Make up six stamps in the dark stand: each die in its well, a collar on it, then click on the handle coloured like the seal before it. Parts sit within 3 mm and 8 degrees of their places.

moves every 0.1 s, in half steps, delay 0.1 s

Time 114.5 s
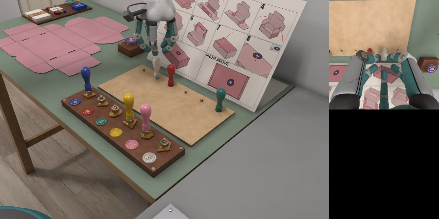C537 R496606459500600500515500599035t500475646i523493647m515520646r485521647l476493647e424484419

R499548497
R501536498t500501500i498501500m499499500r501498500l502500500
R499522497t500504500i495502500m497497500r503496500l505501500
R499510497i495502500r503495500
Rt500504500i494502500m497496500r504495500l505502500
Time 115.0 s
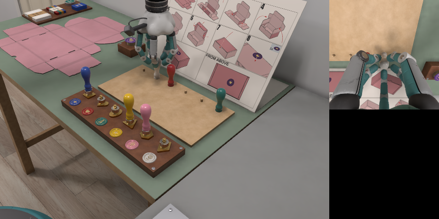C537 R496616459500600500515500599032t500476646i522493647m514520646r486519647l478493647e427489421

Rt500504500i494502499m498496500r504495499l505502499
Rt500504500i494502499m498496500r504495499l505502500
Rt500504500i499500499m497496500r501499499l501500500
Rt500500499i496501498m499499499r502497498l502501498
Rt500513492i477507486m488483487r514481486l521507486
R499498497t500526482i462512469m478470471r523468470l537512470
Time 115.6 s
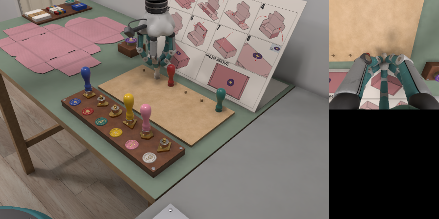C537 R496617459500600500515500599021t500481647i518494647m511515647r489515647l482494647e427489421

R499492497t500533474i455515453m474464457r528462455l544514456
R500482494m475465459
R501468477i456515454l543513457
R502460454
R506462424500502500500
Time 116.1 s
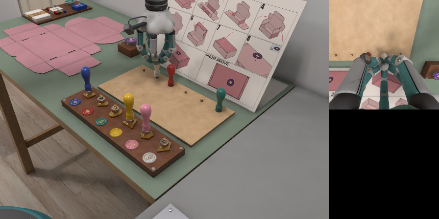C537 R496614458500600500515500599016t500484645i515494646m509513645r490513646l484496645e426487419

R508474399
R508482387500502500500
R509484385500504500500
R509482385
R508482387498502499500i456516454r526463456l543511457
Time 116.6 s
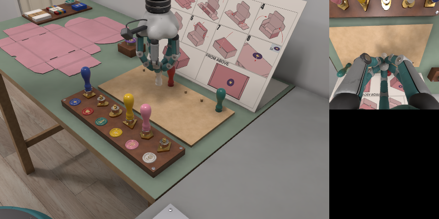C537 R498607432500600501517499598016t500484645i515494646m509513645r490513646l484496645e425478406

R508482387498504499500
R508482387
R508482387500504500500
R508484387
R509492389497502501500
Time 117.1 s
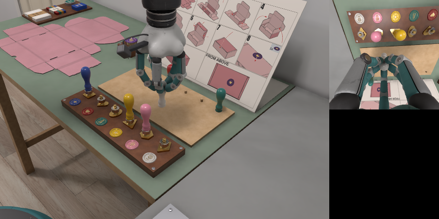C537 R500603402501600501520499598016t500484645i515495646m509513645r490513646l484495646e423473392

R508500399497502501500
R504514430
R500524462
R500518487
hold
